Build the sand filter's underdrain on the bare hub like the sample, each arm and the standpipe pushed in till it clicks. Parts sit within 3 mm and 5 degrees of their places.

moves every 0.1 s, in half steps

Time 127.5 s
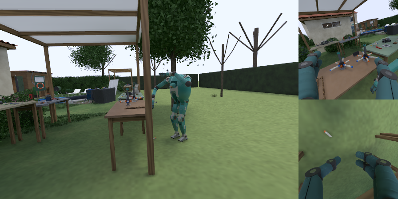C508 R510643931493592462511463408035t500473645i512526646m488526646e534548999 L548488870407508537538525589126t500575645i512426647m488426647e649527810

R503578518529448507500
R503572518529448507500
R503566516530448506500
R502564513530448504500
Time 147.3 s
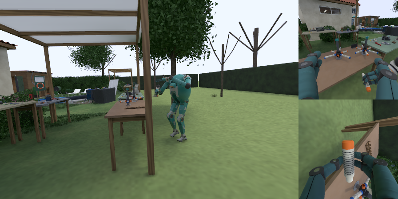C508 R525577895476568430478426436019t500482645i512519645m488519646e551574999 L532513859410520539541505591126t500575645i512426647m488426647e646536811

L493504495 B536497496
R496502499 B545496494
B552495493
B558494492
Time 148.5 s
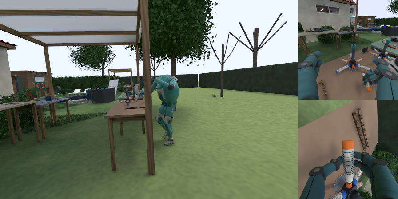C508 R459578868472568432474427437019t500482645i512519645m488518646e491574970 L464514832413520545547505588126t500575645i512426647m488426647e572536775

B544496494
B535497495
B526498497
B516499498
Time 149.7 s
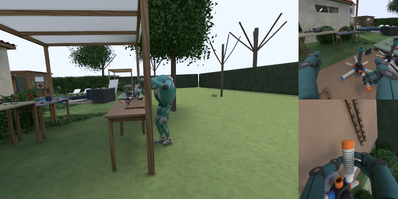C508 R440578861470568433473426438019t500482645i512519645m488518646e476574964 L445513825414520547549505587126t500575645i512426647m488426647e554536768

hold
R500502500
R496510502
R492520505
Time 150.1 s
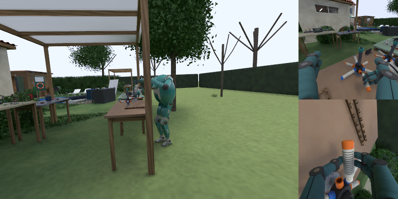C508 R439579861470568433473427438019t500482645i512519645m488518646e476574964 L445513825414520547549505587126t500575645i512426647m488426647e554536768

R487532506
R482542508502498501500
R481548509
R482546508
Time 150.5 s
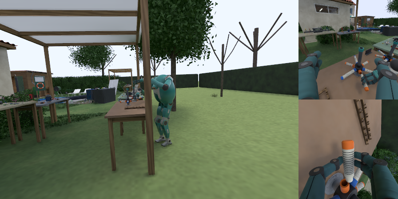C508 R436588863471568433474427437019t500482645i512519645m488518646e479575967 L444513825414520547549505587126t500575645i512426647m488426647e554536768

R484536507
R487524506
R490512506
R494504503
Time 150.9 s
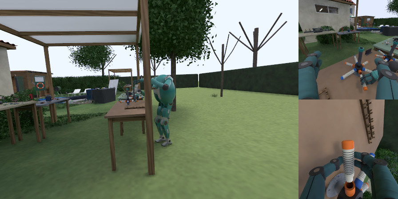C508 R433593864471568433474427437019t500482645i512519645m488518646e480575969 L445513825414520547549505587126t500575645i512426647m488426647e554536768

R496498502
hold
hold
R501500498
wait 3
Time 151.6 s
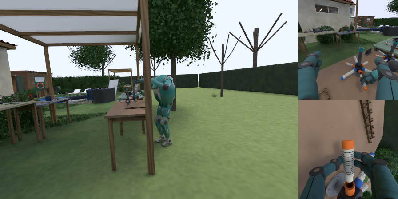C508 R433593864471568433474427437019t500482645i512519645m488518646e480575969 L445513825414520547549505587126t500575645i512426647m488426647e554536768

R495500504
R490500506502498501500
R487500506
R488500505
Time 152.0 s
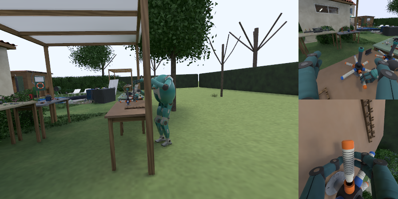C508 R431593865471568433475427436019t500482645i512519645m488518646e479574969 L445513825414520547549505587126t500575645i512426647m488426647e554536768

R487500506
R486500508
R481500509
R478500510
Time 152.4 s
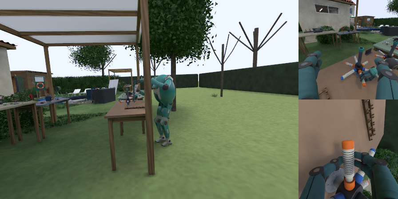C508 R427593867471569433475427436019t500482645i512519645m488518646e477573970 L445513825414520547549505587126t500575645i512426647m488426647e554536768

R478498510499500502500
R478500510
R480500511
R480498511502502501500
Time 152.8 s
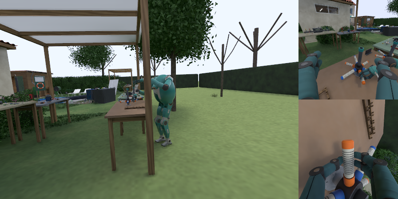C508 R425593868472568433475427437019t500482645i512519645m488518646e476572971 L445513824414520547548505587126t500575645i512426647m488426647e554536768

R474498513502504504500
R470500515
R468500518502506504500t500534480i500474489m500473488
R467498517
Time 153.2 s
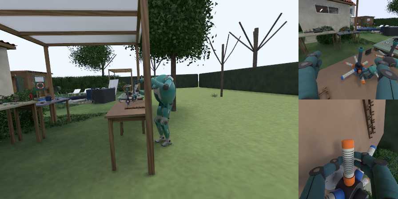C508 R424593868471568433475427436019t500482645i512519645m488518646e476571971 L445513824414520547548505587126t500575645i512426647m488426647e555536768

R467498517
R467498517501504505500
hold
hold
R482498510501504503500
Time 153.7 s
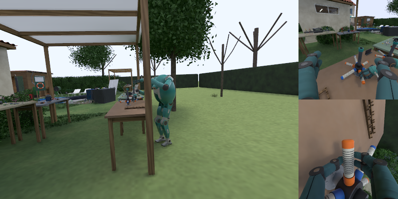C508 R424593868471568433475427436019t500482645i512519645m488518646e476571971 L445513824414520547548505587126t500575645i512426647m488426647e554536768

R494498503502502501500
R503500499500500500500
R508500498
R508500498
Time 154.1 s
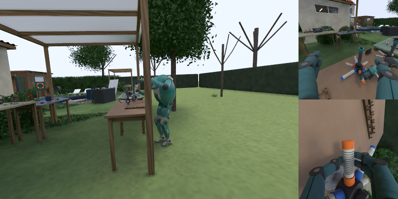C508 R425593868470568433475427437019t500482645i512519646m488518646e477572971 L444513825414520547549505587126t500575645i512426647m488426647e554536768

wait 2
R508498498t500519492i500486495m500485495
Rt500499500i500499500m500499500
R508498498t500499500i500501500m500501500
R509496501t500498500i500503500m500503500
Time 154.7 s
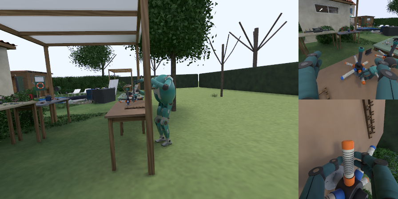C508 R425593868470568433475427437023t500480645i512520646m488520647e477572971 L444514825414520547549505587126t500575645i512426647m488426647e554536768

R508496502t500498500i500503500m500503500
R506492506t500492500i500508500m500508500
R508484514t500490500
R511472525t500493500
